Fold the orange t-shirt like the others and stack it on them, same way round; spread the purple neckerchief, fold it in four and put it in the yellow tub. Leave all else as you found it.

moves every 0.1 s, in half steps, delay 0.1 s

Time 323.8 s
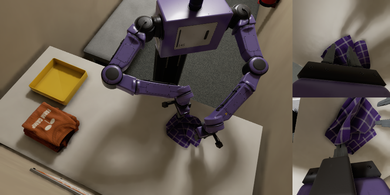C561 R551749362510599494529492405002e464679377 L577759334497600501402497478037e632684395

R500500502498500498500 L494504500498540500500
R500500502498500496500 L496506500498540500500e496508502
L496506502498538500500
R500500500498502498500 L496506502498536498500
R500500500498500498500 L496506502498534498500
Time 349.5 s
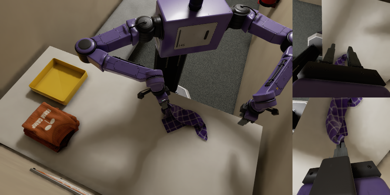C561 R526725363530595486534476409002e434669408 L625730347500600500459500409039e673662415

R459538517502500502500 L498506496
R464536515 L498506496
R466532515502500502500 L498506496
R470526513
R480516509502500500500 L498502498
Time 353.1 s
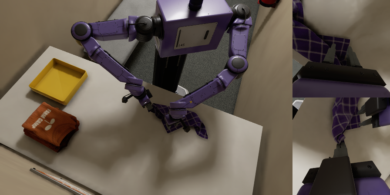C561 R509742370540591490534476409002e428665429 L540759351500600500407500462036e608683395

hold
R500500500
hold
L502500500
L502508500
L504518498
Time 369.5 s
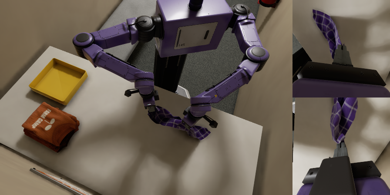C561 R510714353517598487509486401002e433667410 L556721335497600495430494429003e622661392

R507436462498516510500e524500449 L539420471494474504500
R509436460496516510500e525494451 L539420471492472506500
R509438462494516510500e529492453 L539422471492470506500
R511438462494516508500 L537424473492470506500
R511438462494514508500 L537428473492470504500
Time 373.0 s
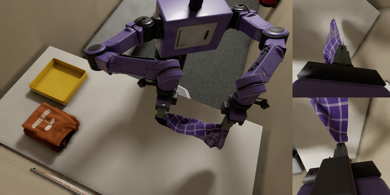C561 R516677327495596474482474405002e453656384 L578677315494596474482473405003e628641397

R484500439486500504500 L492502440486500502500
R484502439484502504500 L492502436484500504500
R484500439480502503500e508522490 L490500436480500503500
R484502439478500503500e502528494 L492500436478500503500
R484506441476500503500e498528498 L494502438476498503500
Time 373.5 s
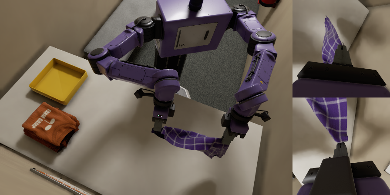C561 R512677313492592462482461410002e455660382 L576678301492592462483461410003e617645395

R485518452476500503500e494528502 L497512450476498503500
R489532468480500503500 L499528466478500503500
R492548484484500504500 L503546480484500504500
R496560496 L504562492e542524495
R498568510 L506570506e544526495
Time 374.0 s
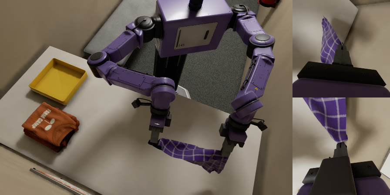C561 R509686306490585449484448416002e453666384 L576686293490586449484448416003e621648394

R501572522502500498500 L505570520502500500500e546522497
R503568536506500498500 L507568536504500500500
R507564546506500498500 L509564546506500498500
R510560554506500500500 L512562554506500498500
R510562556506500500500 L512560556506500500500
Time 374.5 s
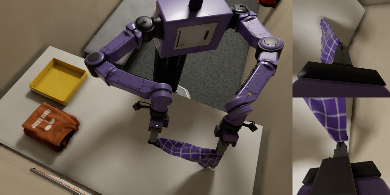C561 R510702314491587451483450415002e448670388 L577702301491587451484451415003e633651395

R510562556506500498500 L512560556506500500500e552508510
R510562556506500498500e483518520 L512560556506500498500e546512509
R510560558506500498500 L512560558506500498500
R510560560 L512562560506500498500
R510560560506500500500 L510560558506500500500
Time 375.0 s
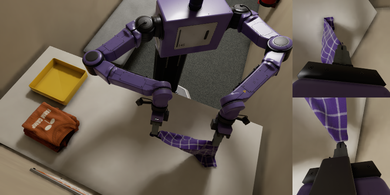C561 R513716327491589455483454413002e444673393 L580716314492589455484454413003e644653397

R510562558 L510560558
R510560556504500500500 L512560558504500500500
R510560556 L512562556e530512511
R510560558502500498500 L512560556e528520509
R508560558 L512560556
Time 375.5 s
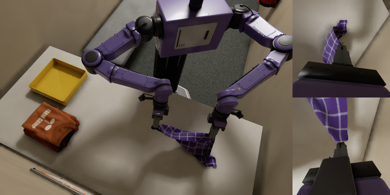C561 R515731341492590457483456412002e442676396 L583731328492590457484456412003e651655400

R510558556e498522510 L510558556502500500500
R510558556502500500500e498524508 L510558556
R510556554 L510556554
R508554554 L510554554502500498500
R510552554502500500500 L510552554
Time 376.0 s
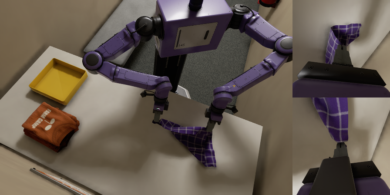C561 R518744354492590458482457411002e442681398 L586744341492590458484457411003e656659402

R510552554 L510552554e518522509
R510550554 L510550554502500500500e518526509
R510546554 L510546554e516526508
R510542554 L510542554e520522511
R508542552 L510542552
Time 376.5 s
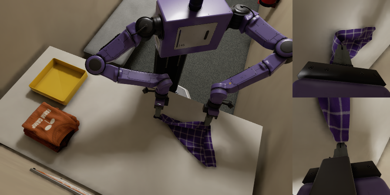C561 R520755365492591458482458411002e443685398 L588754352492591459484458411003e659663403

R508538550 L508538550
R510536550 L508538550
R510530552e510530504 L508532552
R510526552e508530506 L510526552
R508520552e508528506 L510520552
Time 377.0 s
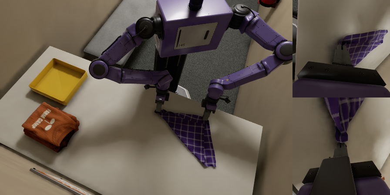C561 R522764379492591458483458411002e446693398 L590764366492591459483458411003e663669406

R509516548 L509514548
R507508532 L505508532
L502504514
R500500502
hold
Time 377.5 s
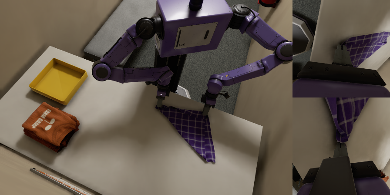C561 R524766385492591458482458411002e447696399 L592766372492591459484458411003e665670408

hold
hold
R500500500
R500500500502500500516 L500498500500500500515
R500498500506500498500 L502498504
R500494502510498498506 L504496510500500500506
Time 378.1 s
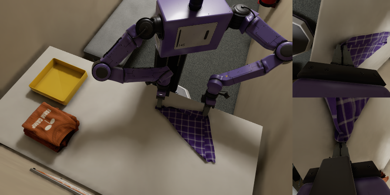C561 R524766385492591459483458411018e447695399 L592765372492591459483458411018e666670408

R500492502514498498500 L505496522
R500486500518500497500 L507494532502500500500
R500476498522500497500 L513490540510502498500e514490512
R502466494524502495504 L519482539518502497504e516476512
R506466490520508495500e490480498 L525474521518500497500e518468515
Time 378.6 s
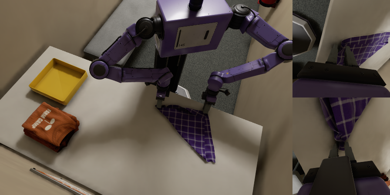C561 R524762385494596472482471406028e445690398 L594764379492592462483461409028e669668410

R512470486514516494503e506490488 L534470501516498496500e520464517
R519472483510520496500 L540466489514496496500
R525472477512524496504 L547462481514496496505
R529472473512526496500 L553460476514494498500
R535472469514528494503 L555460468516494498503
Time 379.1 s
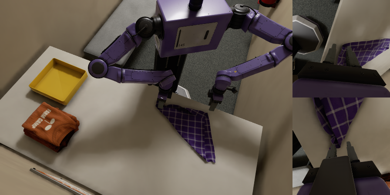C561 R527755381496599484468484407035e448688393 L602756378496596474484474405033e674659416

R543472463512530494500 L557464458518494497500
R549474459512532494504 L560470448518494497503e510482514
R555480456510532494500 L558476438518492499500e502494504
R557484456508530496500 L554482434516490498500e494498494
R557488456506528496500 L550488431514490498500e488502486
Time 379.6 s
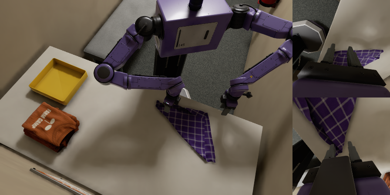C561 R538749372497600495445494417042e458688384 L616749366498599488489487401039e675655418

R553490458504526496505 L546492433512490498504
R551494462504524496500e545510475 L542494437512490498500
R547494465504520496500 L536494441510492498500
R541496469504518496500 L532496449508494498500
R533496473502514498500 L525498457506496500500
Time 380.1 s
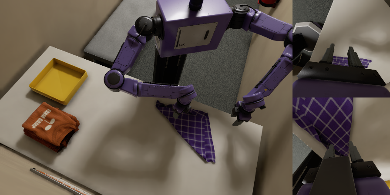C561 R550747363499600500430499429047e469689377 L626747351500600498496498400043e671656413

R520498485500510498500 L515498474504496500500
hold
hold
L500500502
hold
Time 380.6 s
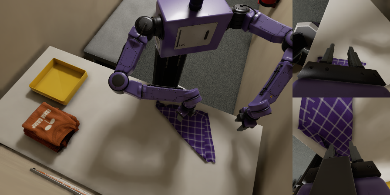C561 R554747360500600500426500433047e472689376 L628747347500600500498500400043e669657411

hold
R512502498500500500503 L500500500
R524506499500502500500
R540510497500504500500e540512489
R552512498500506500500e550516488
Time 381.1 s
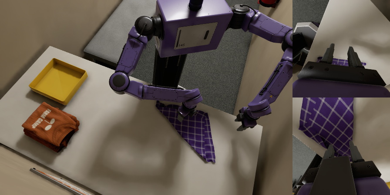C561 R557748360500600500425500434050e475690375 L628747347500600500498500400043e669656412

R564516496500508500500e562516486
R570520496500510500500e570512486
R576524494500510500500e574514490
R576530494498512500500e576518496
R570540494498512500500e570524502
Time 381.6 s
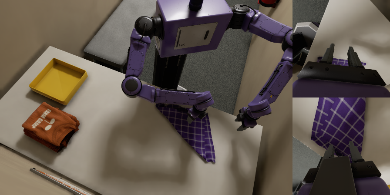C561 R570752358499600501421500438050e488692372 L629747347500600500498500400043e669656412

R560550494498512498500e560526508
R544554493500510498500e548526511
R530554495500508498500e536526513
R518546497
R508538498
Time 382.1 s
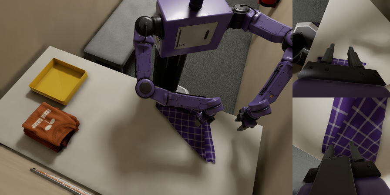C561 R583763357499600501416500446050e502698374 L629747347500600500498500400043e669656412

R504520498
R500508500
R500502500500502500500
hold
R500500500
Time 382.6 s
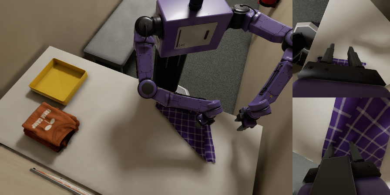C561 R585768357500600500416500446050e504700375 L628747347500600500498500400043e669656412

hold
R500502500
R500506500
R500508500
R500508500
R498508500500500500497
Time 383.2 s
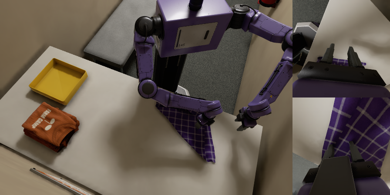C561 R585769357500600500415500447050e504700375 L629747347500600500498500400043e669656412

R498510502500500500496
hold
R498508500500500500496
hold
R498508500500500500493
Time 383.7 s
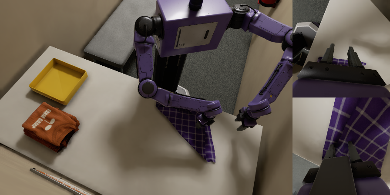C561 R585769357500600500415500447043e504700375 L628747347500600500498500400043e669656412

hold
R498506500500500500494
hold
R498508500500500500494
hold
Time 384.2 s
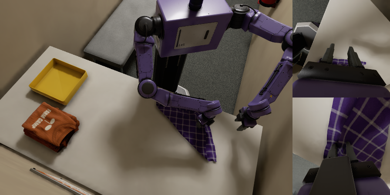C561 R585769357500600500415500447031e504700375 L628747347500600500498500400043e669656412

R498506500500500502494
hold
R500508500500500500490
R498508500500500500490
R498506500500500500495
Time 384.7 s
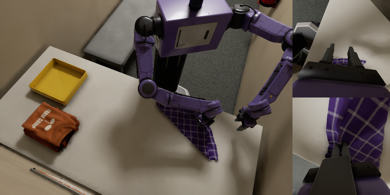C561 R585769357500600500416500446010e504700375 L629747347500600500498500400043e669656412

R498506500500500500495
R500508500
hold
hold
R500506500
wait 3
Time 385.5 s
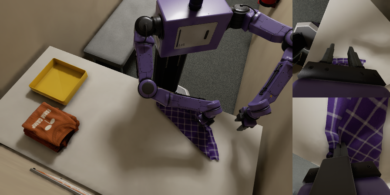C561 R585769357500600500416500446003e504700375 L628747347500600500498500400043e669656412

R500508500
hold
hold
R500506500
hold
hold
hold
hold
R500508500
hold
hold
R500506500
hold
hold
hold
hold
R500508500
hold
hold
R500506500
hold
hold
hold
hold
hold
R500508500
hold
hold
R500506500
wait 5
R500508500
hold
hold
R500506500
hold
hold
hold
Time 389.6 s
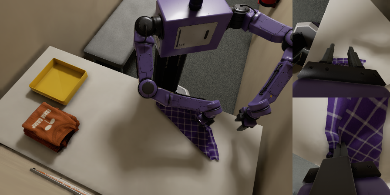C561 R585769357500600500416500446003e504700374 L628747347500600500498500400043e669656412

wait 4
R498496500
R496486498
R496470496500502500500
R492458494
R486452490502500500500e484480490
R480452485e478482491
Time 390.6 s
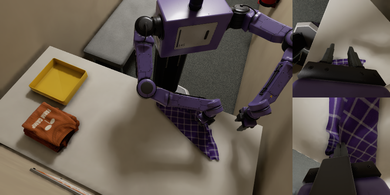C561 R583762356500600500415500447003e502696373 L629747347500600500498500400043e669656412

R477456481500498500500e476480491
R475462481500498500500e476482493
R476468483
R482476487
R488486492
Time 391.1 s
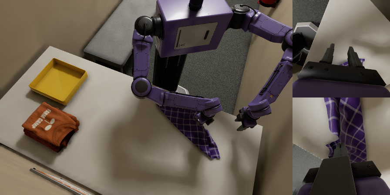C561 R578754352500600500416500446003e497693371 L628747347500600500498500400043e669656412

hold
hold
hold
L498500502500500500497
R500502500504498496500 L492500514500502500500
R498504498508496490500 L481500525498504500497
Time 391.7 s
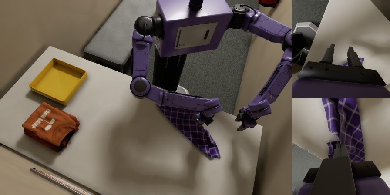C561 R577753351500600500416500446003e496692371 L628747347500600500498500400040e669656412

R494506496512496484500 L473502537498506502500e514496514
R494506496517496480500 L467502545498508502495e514498514
R494506496519496477500 L461504549500510502500e510498510
R494506494521496475500 L454506551500510504495e506498506
R494506494521496473500 L446508550500510504500e502498502
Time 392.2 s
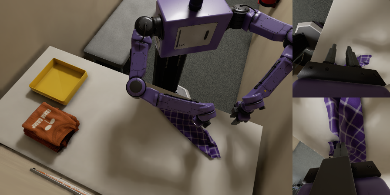C561 R576754350514598513419519444003e489696373 L621747357499600499492499400027e672655414

R496506496523494471500 L440510550498510504494e496500496
R496504496525494469500 L435510546498512502500e484498486
R496502498525494469500 L429512540500512502495e477500477
R498502500525494471500 L423514534502512500500e465502467
R500500500523494473500 L421516532502512498496e451502459
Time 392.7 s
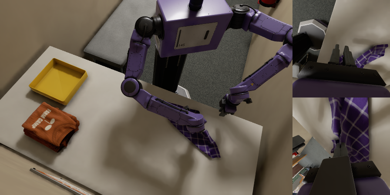C561 R575755349536588532430548447003e485701377 L606750367496600498483497401016e668655410

R502498502519496477500 L421520528500512496500e445506456
R502498502515498480500 L423522526500512496496e443508458
L427522524502512498500e445514462
L433524520502512498500e447516466
L444530514500510498500e451522471
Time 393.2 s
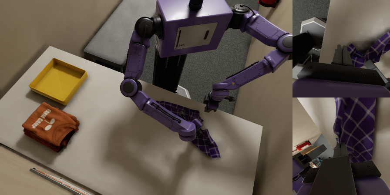C561 R576755350548577543440564452003e485704379 L588755374499600500474499404006e654657401

L456536511500508498500
L468538505
L480538501500502500504
L490524500500500500504
L496510500500500500497
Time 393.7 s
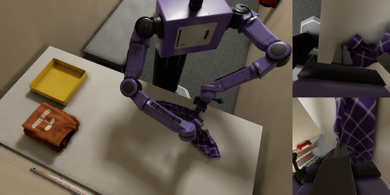C561 R576755350548577543440564452003e485704379 L580763375500600500469500405010e646663397

L500502500
hold
hold
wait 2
L494510498
L488518496500500502500
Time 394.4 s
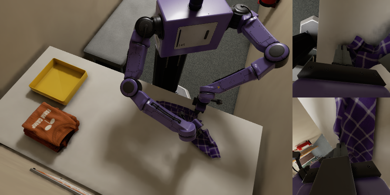C561 R576755350548577543440564452003e485704379 L580764375500600500469500405004e646663397

L490524496
L494520496
hold
L500504500
R500498502
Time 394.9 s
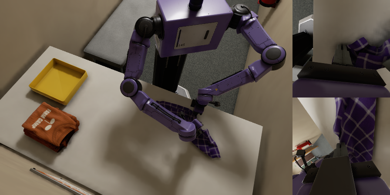C561 R576755350548577543440564452003e485704379 L578768375500600500469500405004e644666396

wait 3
L500500500
L500504500
L500506500
L500508500
L500508500
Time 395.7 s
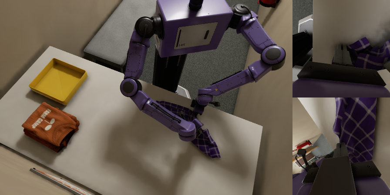C561 R576755350548577543440564452003e484704379 L578769375500600500469500405004e644666396

L500508500
hold
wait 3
R500500498
R496500496
R492498492
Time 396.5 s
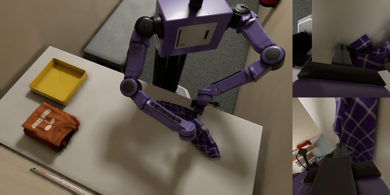C561 R576755350548577543440564452003e484704379 L578769374500600500469499405004e644666396

R490498492502498500500
R490498492
R490498492
R490496490
R488496490
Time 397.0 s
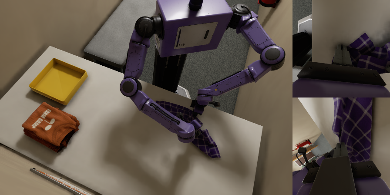C561 R574754348547577544440564452003e484703378 L578769374500600500469499405004e644666396

R490498492
R490498492
R490498492
R490498490e496504504
R490498490
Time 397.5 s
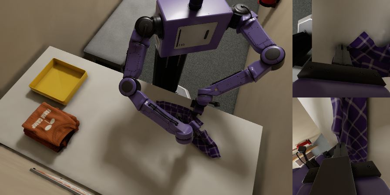C561 R571753346547577544440564452003e483702378 L578769374500600499469499405004e644666396

R490498492
R490496492
R488496492 L500506502
R488496490
R488498490
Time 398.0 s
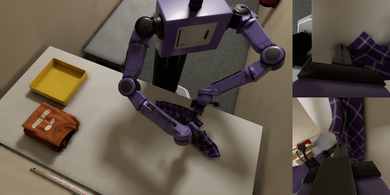C561 R568753345547577544440564452003e482702378 L578769374499600499469499405004e644666396

R490498490 L502506502502500500497
R490496490
R490496492 L502506502500500500507
R490496492
R490498492
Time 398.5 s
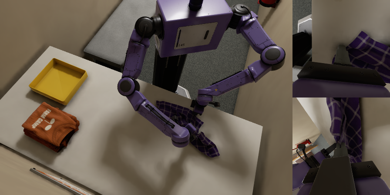C561 R566752343547577544440564452003e481701378 L578769374499600499469499405004e644666396

R490498490
R488498490 L500506500502500500497
R490496490
R490496492 L500508502502500498507
R490496492 L502508502
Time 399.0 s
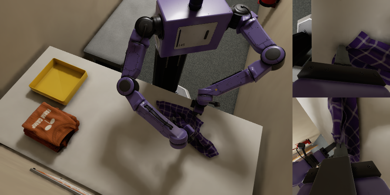C561 R564751341547577544440564452002e481700377 L578769374499600499469499405000e644666396

R488498492
R488498492 L502506502
R490498492
R490498492
R490498492
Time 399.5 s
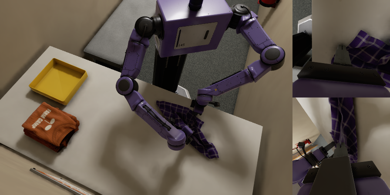C561 R561751339547576544440564452002e480699377 L578769375500600499469499405004e644666396

R494498492e502504502 L500508500
R498500496
L500506500
hold
hold
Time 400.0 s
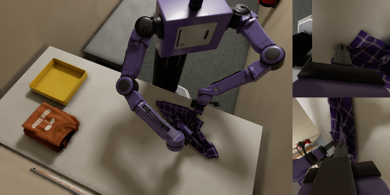C561 R560750338547577544440564452002e480700377 L578769375500600499469499405004e644666396

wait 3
R490498492498500502500
R482498485496500504500
R475498477494502506500
R471498475494502506500
R467498473494500508500
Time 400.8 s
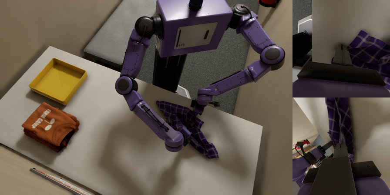C561 R557750335545579541438561451002e479698377 L578769375500600499469500405004e644666396

R463500471494500510500
R459500469492500510500e492492500
R455500467490500510500
R451504467490500510500
R449504466490500512500
